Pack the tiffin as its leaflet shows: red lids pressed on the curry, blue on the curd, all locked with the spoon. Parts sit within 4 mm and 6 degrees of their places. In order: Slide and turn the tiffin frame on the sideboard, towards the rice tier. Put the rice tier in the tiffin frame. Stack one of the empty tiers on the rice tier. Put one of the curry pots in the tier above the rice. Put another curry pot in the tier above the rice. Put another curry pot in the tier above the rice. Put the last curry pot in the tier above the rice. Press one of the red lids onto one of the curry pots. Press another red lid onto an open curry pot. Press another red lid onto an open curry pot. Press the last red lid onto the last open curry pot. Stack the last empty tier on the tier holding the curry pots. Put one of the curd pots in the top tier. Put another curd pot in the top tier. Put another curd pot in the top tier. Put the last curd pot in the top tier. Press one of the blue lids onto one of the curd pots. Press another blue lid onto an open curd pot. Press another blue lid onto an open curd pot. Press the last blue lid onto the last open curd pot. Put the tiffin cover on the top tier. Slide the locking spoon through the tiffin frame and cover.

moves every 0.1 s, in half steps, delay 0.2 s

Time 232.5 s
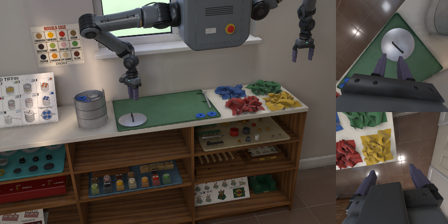C528 R695682751500600500597500523094e684551709 L446713699498600497428500569032e406597656

L601520516502496499500e514560605
L603522512500494497500
L601522510500494500500
L603522512500494500500
L602522514502494499500
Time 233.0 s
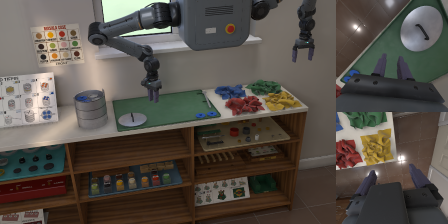C528 R694682751500600500597500523094e684551709 L474719703499600498424500565032e408613683

L600520511502494499500e580568600
L601520510500494500500
L601522513500494500500
L603522512500494500500e606550576
L600522511500494500500e612532576
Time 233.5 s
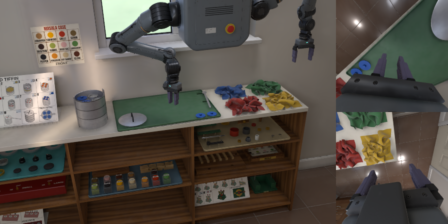C528 R695682751500600500597500523094e684551709 L503725706499600499421500561032e429633712

L601520513502494499500e614520569
L598520512e611516556
L589524510500496500500e596518532
L573526507500494500500e574522512
L548524505
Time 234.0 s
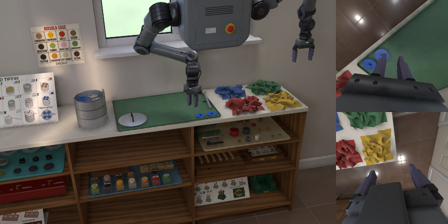C528 R695682751500600500597500523094e684551709 L530731709500600500418500557032e460642731

L523520502
L507512502
hold
hold
hold
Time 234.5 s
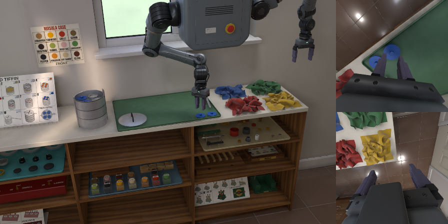C528 R695682751500600500597500523094e684551709 L540737710500600500417500555032e472647732

L500508500
L500520500
L499534498
L499544498
L500538500
L500524500502498499468
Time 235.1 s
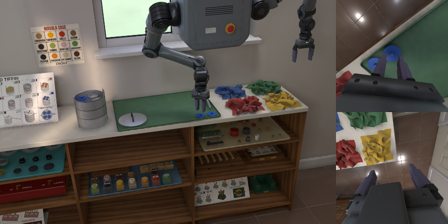C528 R695682751500600500597500523094e684551709 L540741710500600500417500555032e472648730

L501512502
L500506500499500498500
hold
hold
hold
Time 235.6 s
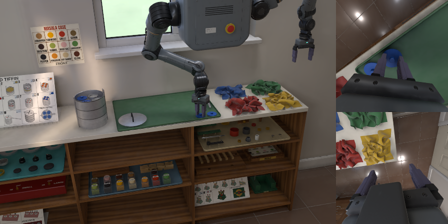C528 R695682751500600500597500523094e684551709 L540747710500600500416500555032e471650728

hold
hold
hold
L500488500
L497472500
L483458498e485482513
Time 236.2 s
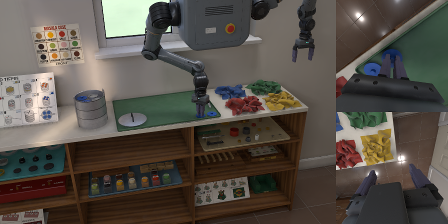C528 R695682751500600500597500523094e684551709 L540747710501600500416501555014e471650728

L465448495e466474512
L436454491e437470502
L412466487e411466490
L399472484e399460477
L398472486e394452468
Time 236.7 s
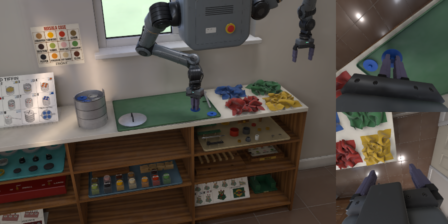C528 R695682751500600500597500523094e684551709 L529735709501600500416501555014e463645730

L398472486e392446457
L398472486e392442444
L398472486e395436429
L399472487
L400472486e402438381
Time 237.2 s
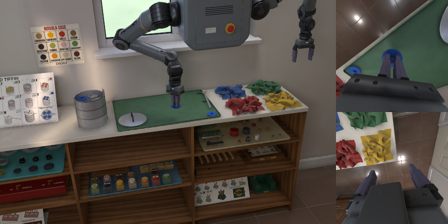C528 R695682751500600500597500523094e684551709 L500727705501600500416501555014e433631720

L398472486
L396472484
L396472487
L398472486
L398472486
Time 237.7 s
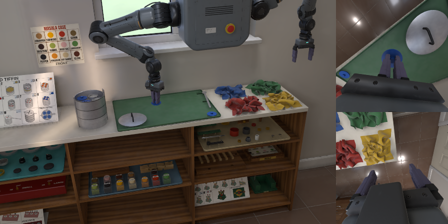C528 R695682751500600500597500523094e684551709 L472719701501600500416501555014e409612688

L398472486
L398472486
L398474486
L396472487
L398472486e524478428
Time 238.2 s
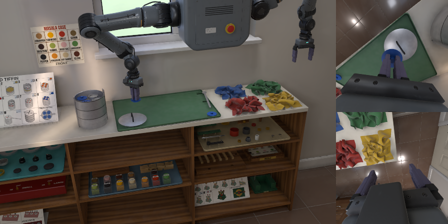C528 R695682751500600500597500523094e684551709 L444711697501600500416501555014e406596654

L398472486e521486441
L397474488e517488460
L397474497e509492480
L399478513e498502501
L403486530e489510527
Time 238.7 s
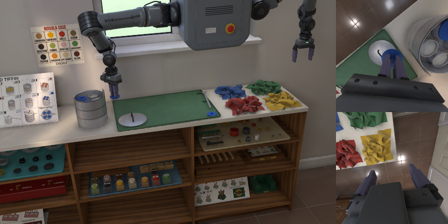C528 R695682751500600500597500523094e684551709 L415704694501600500416501555014e412590635

L408494552
L418500564
L431502567
L441504561
L457502543
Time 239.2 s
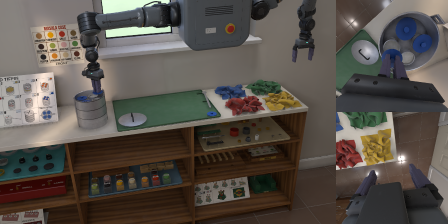C528 R694682751500600500597500523094e684551709 L390701706501600500416501555014e408592645

L475500523
L488500510
hold
hold
hold
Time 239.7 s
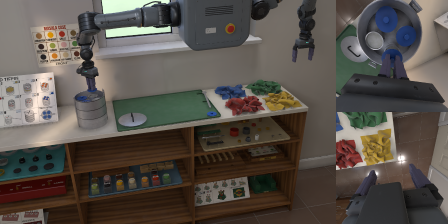C528 R695682751500600500597500523094e684551709 L382701715501600500416501555014e406594656

L500508500
L501516502
L503526500
L501532502
L500528500
L500520500
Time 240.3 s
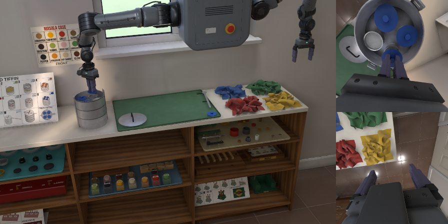C528 R695682751500600500597500523094e684551709 L382705715501600500416501555014e405595658

L500514500
L500512500
L502512499
L503514497
L503518497
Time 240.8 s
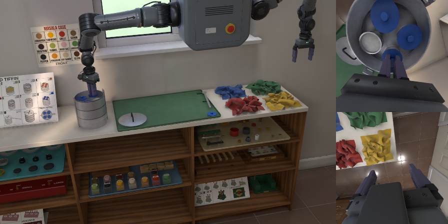C528 R695682751500600500597500523094e684551709 L382710715501600500416501555014e405596661

L505522496
L506522498
hold
L503510497
L502498499
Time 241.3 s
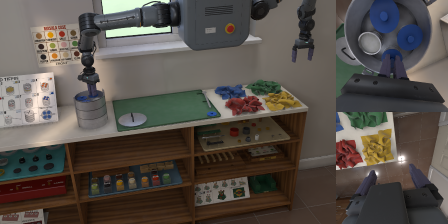C528 R694682751500600500597500523094e684551709 L382711715501600500416500555014e405596661

L502490499
L498484501
L497486500
L500494500
hold
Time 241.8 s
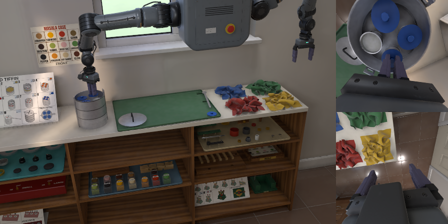C528 R695682751500600500597500523094e684551709 L382709715500600500416501555014e405596660

hold
hold
hold
L498508501
L498516501500500500514
L500512500
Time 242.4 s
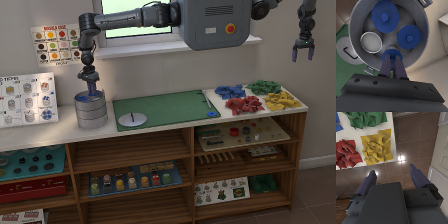C528 R695682751500600500597500523094e684551709 L382709715501600500416501555014e405596660

L500504500
hold
L500502500
hold
hold
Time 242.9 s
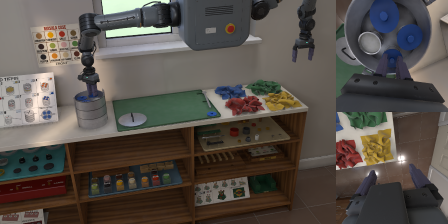C528 R695682751500600500597500523094e684551709 L382711715501600500416501555028e405596661

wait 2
L500490500
L500476500
L503454500
L510442500
L528452500
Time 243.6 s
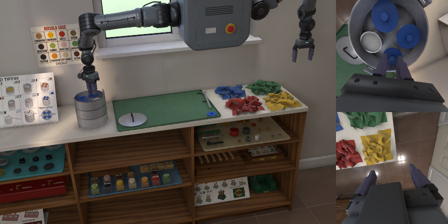C528 R695682751500600500597500523094e684551709 L382707715500600500416501555028e405596660

L552470501499500498504
L578490501
L594502501500500500500
L602512499
L604516500
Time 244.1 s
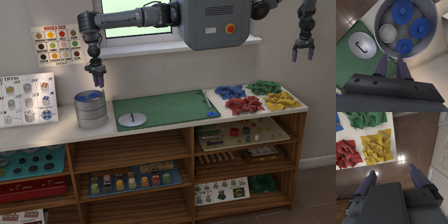C528 R695682751500600500597500523094e684551709 L396698715501600499416501555028e406593653

L601520500
L601522500
L601524500
L601524500
L601522500e493520552
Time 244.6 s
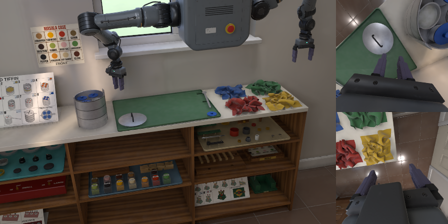C528 R695682751500600500597500523094e684551709 L424703715500600500416500555032e406594655

L602522499e496520565
L599522501
L601524500
L602522499
L601522500
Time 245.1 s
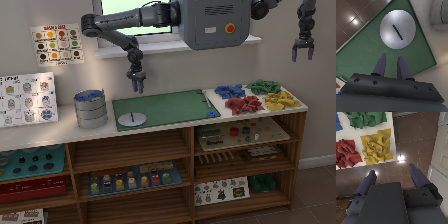C528 R695682751500600500597500523094e684551709 L452710714500600500416501555032e405600670

L601522500e531548604
L601522500e545550611
L601522500
L601522500
L601522500
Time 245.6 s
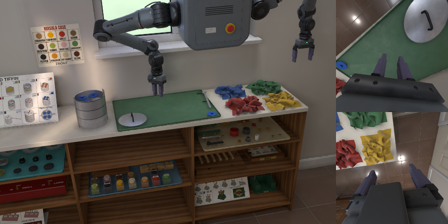C528 R695682751500600500597500523094e684551709 L481716714500600500416500555032e412613698

L601524500
L601524500e600556578
L601522500e606550569
L601520500e609542560
L602522499e618526561
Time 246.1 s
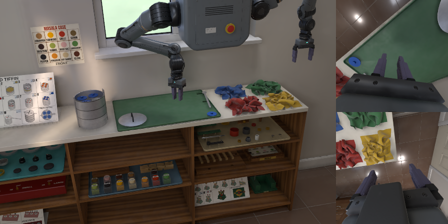C528 R695682751500600500597500523094e684551709 L509722714501600500416501555032e435630723

L601522500e619522550
L599522501e609526529
L600522498500500500500
L598522500
L588524500
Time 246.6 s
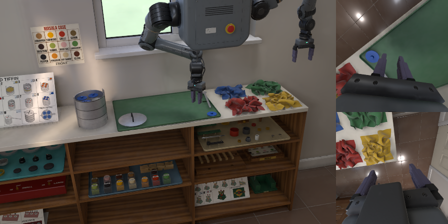C528 R695682751500600500597500523094e684551709 L537729714500600500416500555032e467639737

L572526500
L547526500
L523522499
L506512501
hold
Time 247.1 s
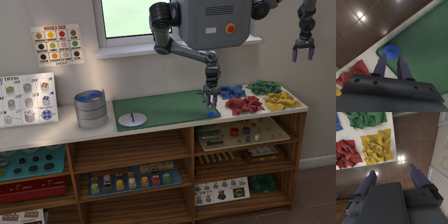C528 R695682751500600500597500523094e684551709 L556736714500600500416500555032e488645735

hold
L500508500
L500520500
L500534500
L500542500e506508492
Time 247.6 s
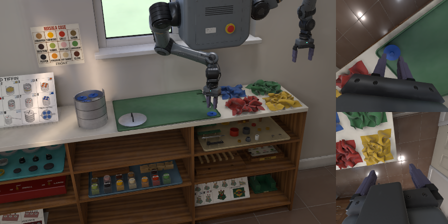C528 R695682751500600500597500523094e684551709 L557738714500600500416500555032e489646735

L500538500
L501524502500500500468
L500512500
L500506500
L500502500
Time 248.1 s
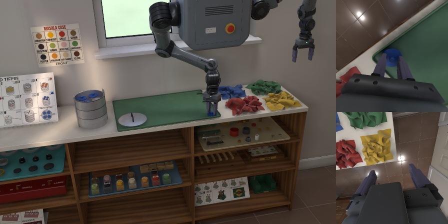C528 R695682751500600500597500523094e684551709 L557747714500600500416500555032e490649732

hold
hold
hold
hold
L500488500
L497474500
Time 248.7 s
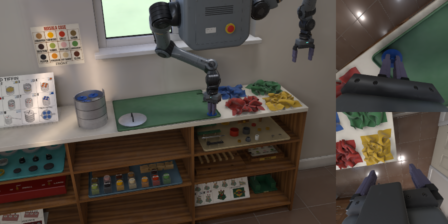C528 R695682751500600500597500523094e684551709 L557747714500600500416500555014e490649732

L483458498
L465448495
L437456495e440476515
L411468493e418474510
L397474491e402472500
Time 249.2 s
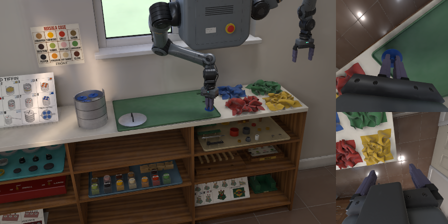C528 R695682751500600500597500523094e684551709 L552737713501600500416501555014e485646734

L396474490e397468494
L397474491e396464487
L397474491e393460477
L396474490e391456465
L397474491e391450455
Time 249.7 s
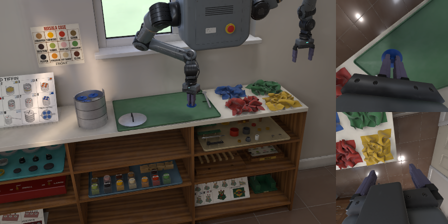C528 R695682751500600500597500523094e684551709 L523730711500600500416500555014e459638734

L397476491e391444442
L397474491e395440429
L399474490
L399474490e401446382
L396474490e414444366
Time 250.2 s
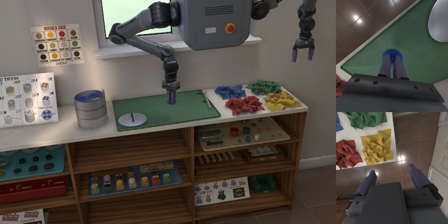C528 R695682751500600500597500523094e684551709 L495722709500600500416500555014e429623720

L395474488
L396474493
L397474491
L396474490
L396474490
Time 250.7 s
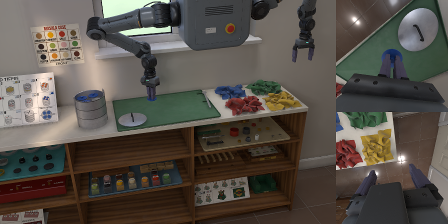C528 R695682751500600500597500523094e684551709 L466715706500600500416501555014e407606685

L396476493
L397476491
L397474491
L396474490
L396474493e517490445
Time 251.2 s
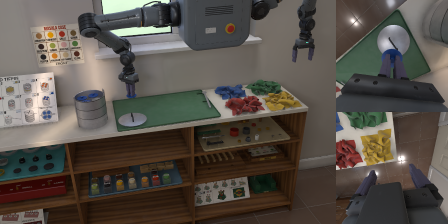C528 R695682751500600500597500523094e684551709 L437707704501600500416501555014e406595654

L396476493e514498457
L396484490
L396490490
L403496492
L417500493
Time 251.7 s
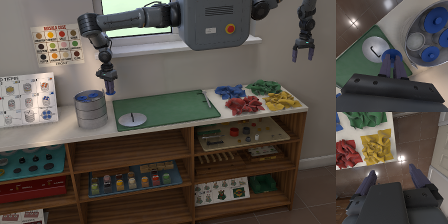C528 R695682751500600500597500523094e684551709 L408702701501600500416501555014e410592640

L441502494
L465502498
L484502500
L496500501
L500500500
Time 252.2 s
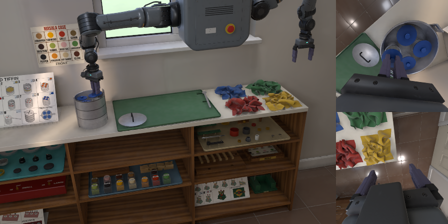C528 R695682751500600500597500523094e684551709 L391701700500600500416500555014e409592641

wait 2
L500506500
L500514500
L500526500
L501534502
L500528500
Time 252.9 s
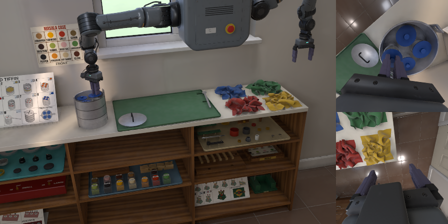C528 R695682751500600500597500523094e684551709 L390703700500600500416500555014e409592642

L500518500
L500512500
L502512499
L502514499
L502514499
